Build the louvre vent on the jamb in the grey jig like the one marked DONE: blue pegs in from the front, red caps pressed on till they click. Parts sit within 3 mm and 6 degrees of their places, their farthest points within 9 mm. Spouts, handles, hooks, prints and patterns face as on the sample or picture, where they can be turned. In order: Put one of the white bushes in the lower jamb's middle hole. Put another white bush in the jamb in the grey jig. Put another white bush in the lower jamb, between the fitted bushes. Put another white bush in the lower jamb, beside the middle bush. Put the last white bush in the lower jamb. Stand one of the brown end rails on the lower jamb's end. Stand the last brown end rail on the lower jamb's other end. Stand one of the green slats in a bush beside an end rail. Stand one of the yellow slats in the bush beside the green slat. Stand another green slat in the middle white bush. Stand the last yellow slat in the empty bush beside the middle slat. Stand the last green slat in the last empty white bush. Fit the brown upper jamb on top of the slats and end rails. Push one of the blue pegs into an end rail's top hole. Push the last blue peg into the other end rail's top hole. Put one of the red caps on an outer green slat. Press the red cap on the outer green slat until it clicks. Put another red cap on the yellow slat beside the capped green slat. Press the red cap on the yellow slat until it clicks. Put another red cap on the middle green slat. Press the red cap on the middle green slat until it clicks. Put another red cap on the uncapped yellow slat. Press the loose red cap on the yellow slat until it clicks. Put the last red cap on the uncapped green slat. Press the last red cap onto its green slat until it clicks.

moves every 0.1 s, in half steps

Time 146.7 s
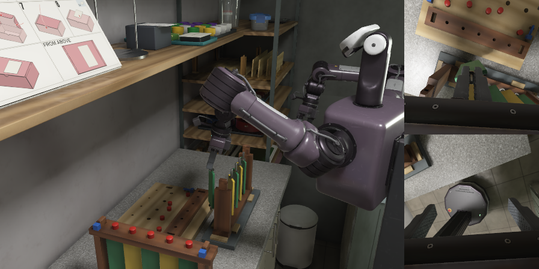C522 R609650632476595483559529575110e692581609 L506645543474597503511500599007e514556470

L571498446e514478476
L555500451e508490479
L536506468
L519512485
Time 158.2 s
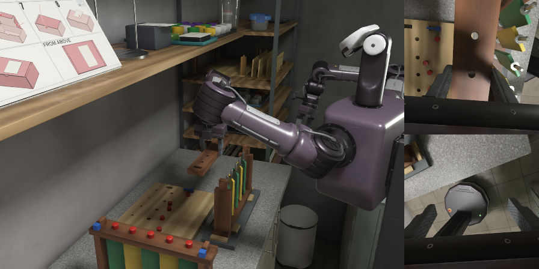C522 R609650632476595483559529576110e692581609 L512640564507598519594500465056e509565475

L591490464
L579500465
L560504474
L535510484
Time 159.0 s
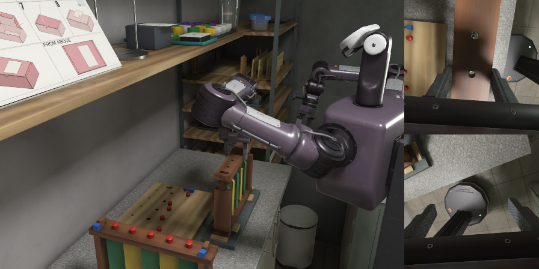C522 R609650632476595483559529576110e692580609 L532642557507598519594500465056e508566471

hold
hold
hold
L498508499
L498518499
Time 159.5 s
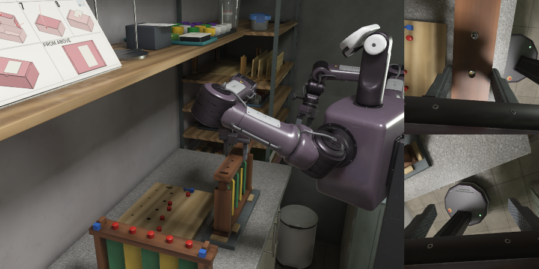C522 R609650632476595483559529576110e692580609 L531642557507598519594500465056e508566472

L499522497
L500522496
L500524496
L500520496
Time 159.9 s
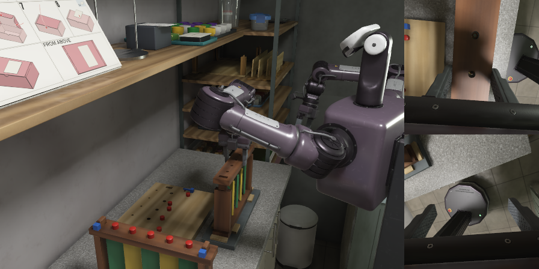C522 R609650632476595483559529576110e692580609 L531648557507598519594500465056e507568473

L501510498
L500504496
hold
hold
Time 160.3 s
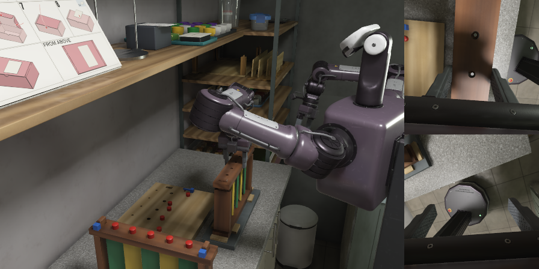C522 R609650632476595483559529576110e692580609 L531650557508598520593500464056e507570472

L502504496
L501510498
L499516497
L499518497
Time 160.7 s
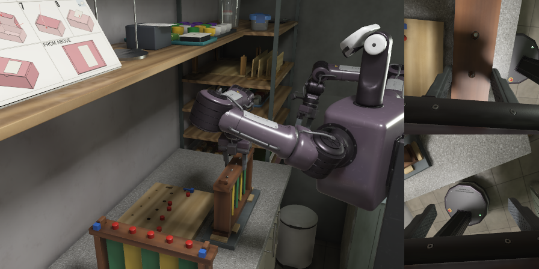C522 R609650632476595483559529576110e692580609 L531653557507598519593500464056e506570473

L500518496
L500520496
L500528496
L500532496
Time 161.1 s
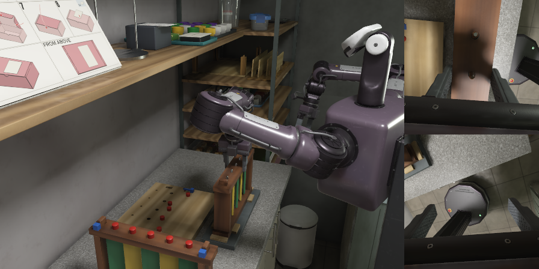C522 R609650631476595483559529576110e692580609 L531654557507598520593500464056e506571474

L499522497
L500512496e503498508
L500504496e504494506
L500498496e504494506
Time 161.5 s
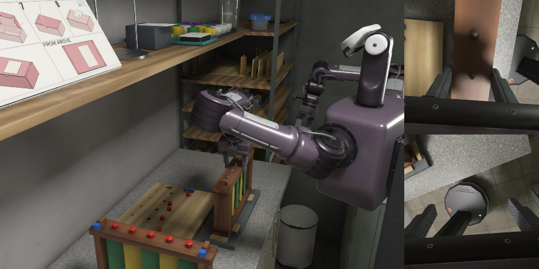C522 R609650632476595483559529576110e692580610 L531654557507598520593500464056e506571473

L500496496
hold
hold
hold
L500498496499500502514
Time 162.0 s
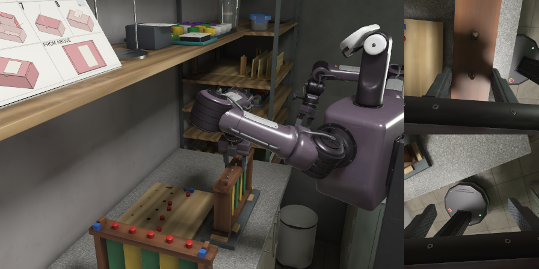C522 R609650632476595483559529576110e692581609 L531654557507598520593500464056e506570473

hold
hold
hold
hold
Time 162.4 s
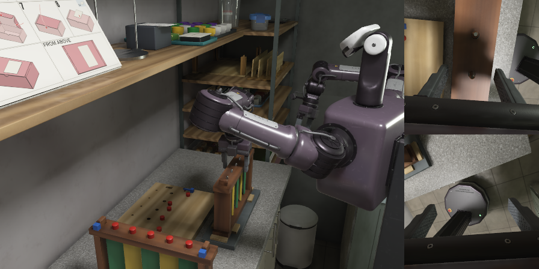C522 R609650632476595483559529576110e692580609 L531654557507598519593501464070e507570473

hold
R500498496500500500468 L501496498
R495496491500496504500 L499484497500496500500
R490494484500490509500 L499468497500488500500
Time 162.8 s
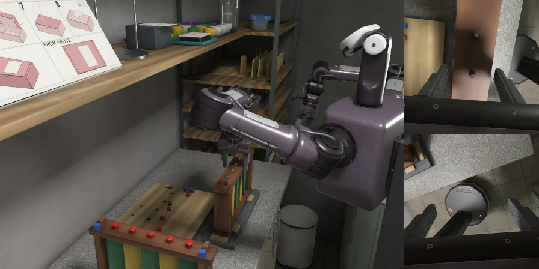C522 R608650631474595482556530577106e693581609 L531651557506598519594500467070e507570473

R487490476500482513500 L493452501500478500500
R484486470499476520500 L485444508500472500460
R480486468500472522500 L470458521500468500500
R482488469499472524500e513528497 L456480532500466500500
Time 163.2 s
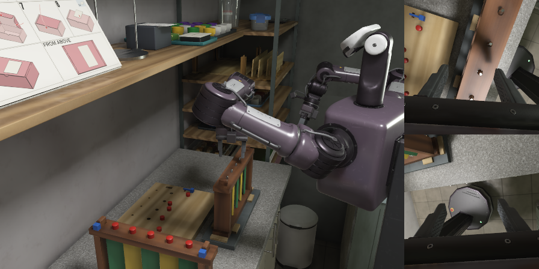C522 R605647625464590476536537586078e696585608 L526642561502598520599500489070e508566474

R483490471499472524500e508530497 L448496539502464501500
R484490474500472522500 L447506541502464501500
R485486472500470522500 L449512535502464501500
R485486471499470524500 L454516531502464501500
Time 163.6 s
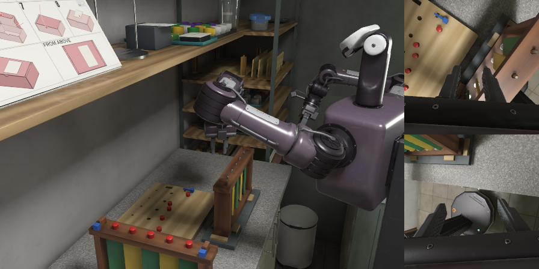C522 R601645621456584468513541590078e698590607 L516643569497598520599500513033e509567481

R485488471499472524500 L460522527502466501500
R487490471497472523500 L463526526502466501500
R486490475497472523500 L465532525502466501500e507514541
R485492477500472522500 L468538524502466501500
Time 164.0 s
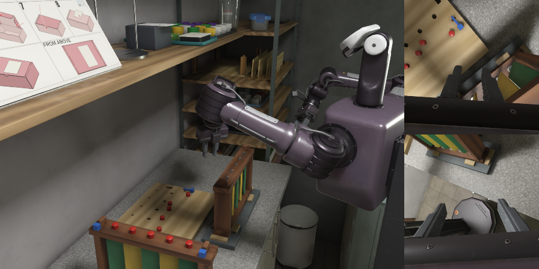C522 R598643614450574455481542589078e699591607 L506650577491598519591500542030e510570489

R486492475500472522500 L474544521502464501500
R486492475499472524500e487504509 L476548517500464500500
R486492475499472524500 L476550517500466500500
R483494476500472522500 L476552517501466503500
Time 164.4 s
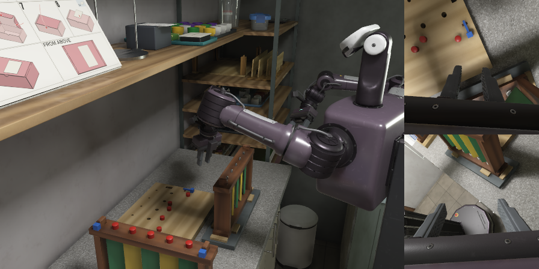C522 R594642610448564443455536582078e698592608 L501661582486598516576501565030e511576497

R480494477500472522500 L478556518501464503500
R480498477499474520500 L475558519502464501500
R479500479499480515500 L474562521502466501500
R474502481498486513500 L473564523502466501500
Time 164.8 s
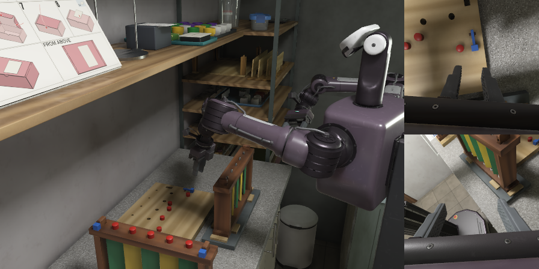C522 R589642606451557434437529572078e693590611 L495675587482598512555501583030e514585506

R452514479500484513500 L473568523502466501500
R431526477500478518500 L473568523502468501500
R419538483501476521500 L478554518502478501500
R415546492500474522500 L484534510500488500500
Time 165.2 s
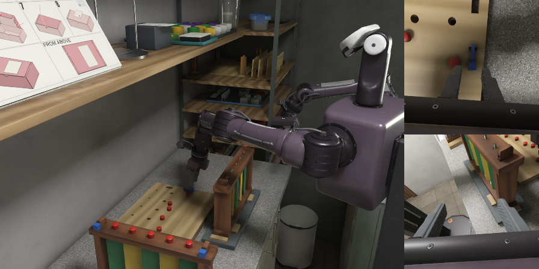C522 R574649602456550426422519559078e679588617 L489689592479598508537500593030e521597517

R418548495499472524500 L492514503500494500500
R419548496499472524500
R418548495500474522500
R419548496501478521500
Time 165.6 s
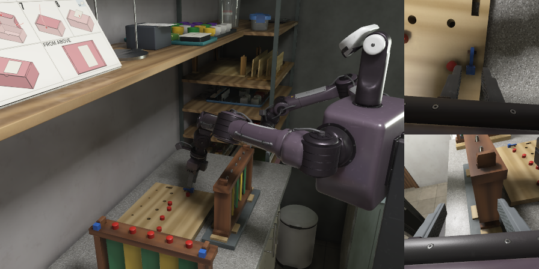C522 R558658602464543417410507543078e652592621 L489690593479598507536500593030e523599519

R439536497500486513500
R462522497501492507500
R483510498
hold
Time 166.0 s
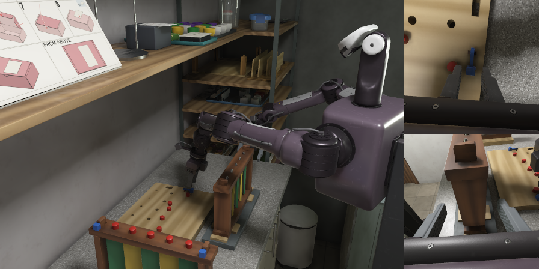C522 R548665602468541414406500535078e638597620 L489690593479598508536500593030e523599519

hold
hold
R499498497
R499498497500500500500
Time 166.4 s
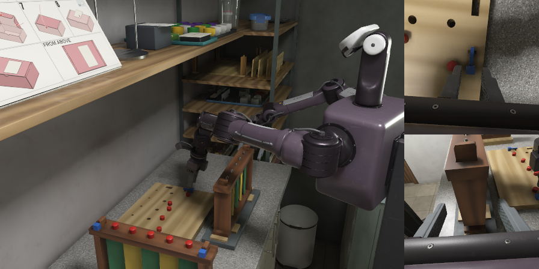C522 R548664602468541415406500535078e639597620 L489690593479598508536500593030e523599519

L501500494
L502500492
hold
hold
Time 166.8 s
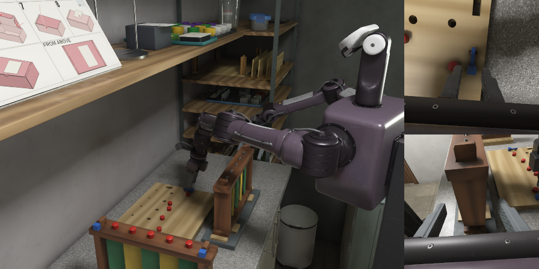C522 R548664602468541414406500535078e638597620 L489690593479598508536500593030e522599519

hold
L503506495
L503516495
L503526495
L503530495
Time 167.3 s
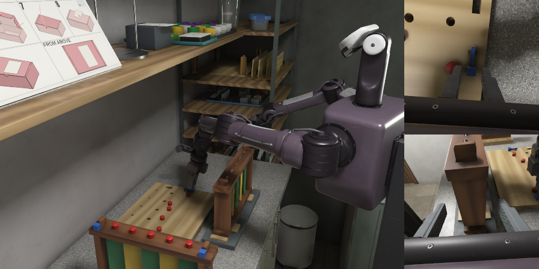C522 R548664602468541414406500535078e638597620 L489693593479598508536500593030e523601519

L503524495
L503518495
L501508494502500501470
hold
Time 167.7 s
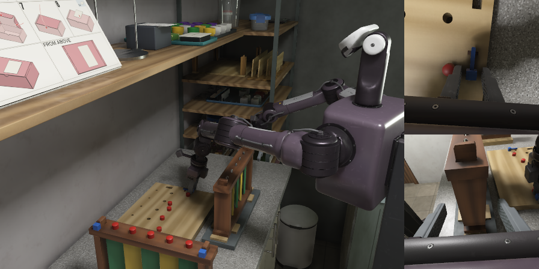C522 R548664602468541414406500535078e638597620 L489698593479597508536500593030e524603520

L501498494500500500500
hold
hold
hold
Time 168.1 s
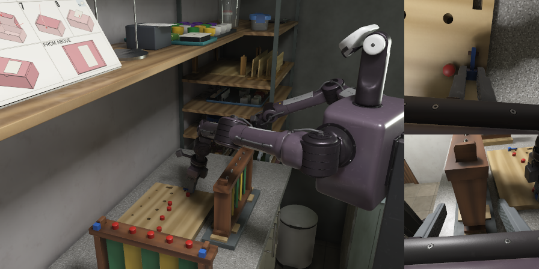C522 R548664602468541414406500535078e638597620 L489698593479597508536500593015e524603520

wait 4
L504498495
hold
hold
hold
R496500485 L501482494
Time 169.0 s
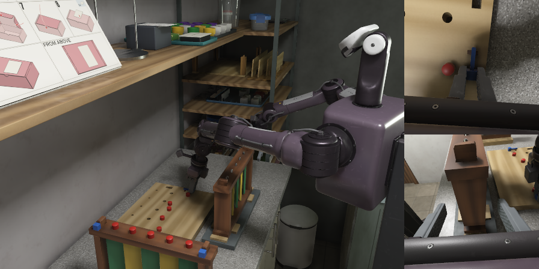C522 R548664602468541414406500535078e638597620 L489698593479597508536500593015e524603520

R490502471 L503462495
R487504458 L510436498
R487504454 L522416500
R487502458 L535406506
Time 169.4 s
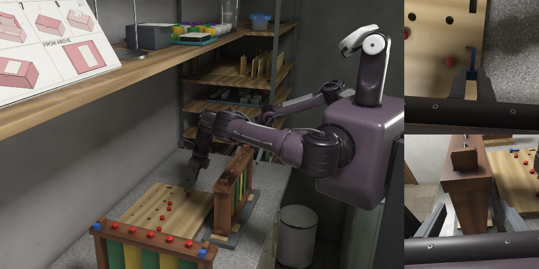C522 R545665595468541414406500535078e638599620 L491685594479597508536500593015e522596518

R490502466500500500460 L547408512499500497500e521452517
R496500480500500500460 L552410517e531444522
R501500494500500500460 L552410517e539438526
L550410516e541440520
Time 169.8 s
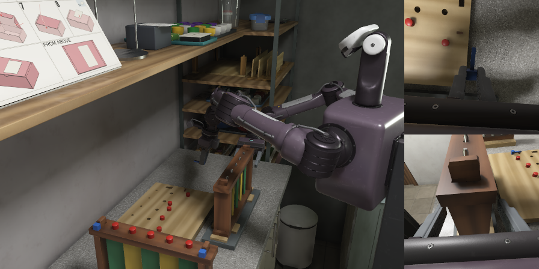C522 R544666591468541414406500535078e638600620 L502665598480598508536500593015e526582520

L553410515499500497500e549442522
R500498496500500500460 L558414509e552440517
R500498496502500501460 L566422501e547440508
R499498497502500501490 L578438491e538448499
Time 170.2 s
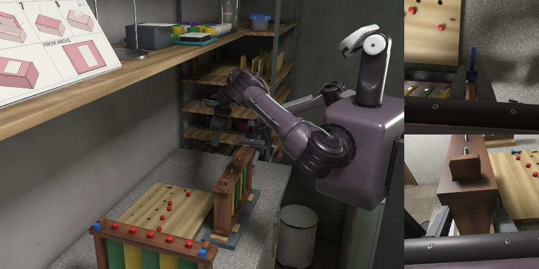C522 R544666591468541414406500535055e638600620 L515646601481598507536500593015e535567521

R499498497500500500490 L587454482e532452494
R499498497500500500490 L595474471e521460488
L598488464e518464486
L597496461e514472489
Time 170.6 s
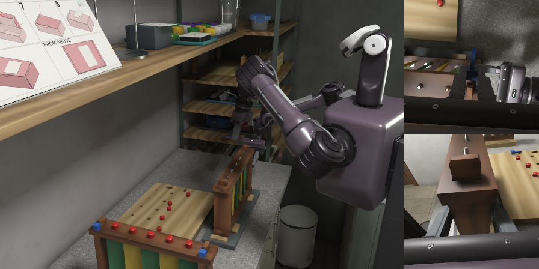C522 R544666591468540414406500535055e638600619 L536639596481598507536500593015e540556517

L595500460e519476494
L591504460e522478495
L582510465e519490503
L554526475e507508512
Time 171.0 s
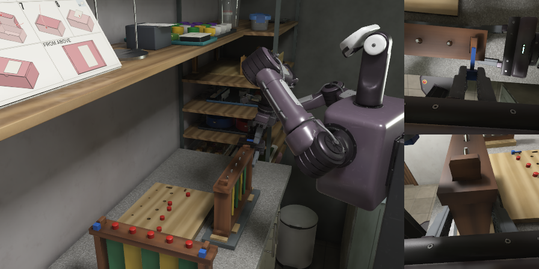C522 R544666591468540414406500535055e637600619 L556640588481598507536500593015e544551515

L524538487
L504534495
L497524496
L497514496
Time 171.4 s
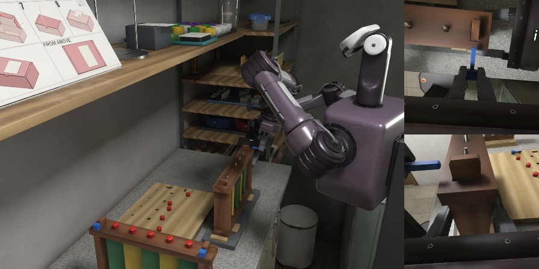C522 R544666591468540414406501535055e637600619 L559648587481598507536500593015e543554517

L497506496
hold
hold
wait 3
L498498499
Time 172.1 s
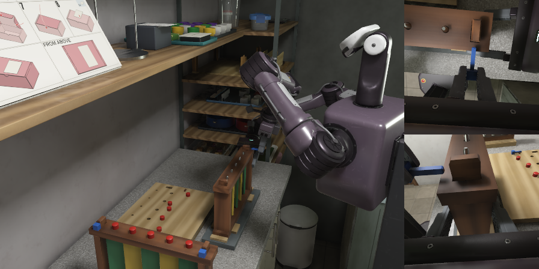C522 R544666591468540414406500535055e637600619 L559648587481598507536500593015e543554517

hold
L499500497
hold
hold
L494498499
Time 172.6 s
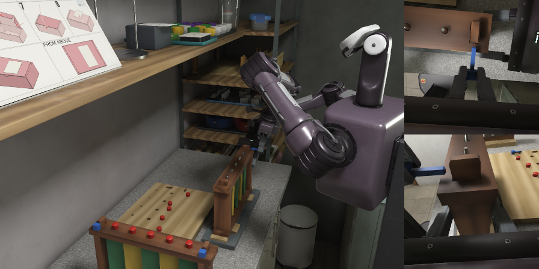C522 R544666591468540414406500535055e637600619 L558649588481598507536500593015e543555518

L487500500
L486500502
L486498502
hold
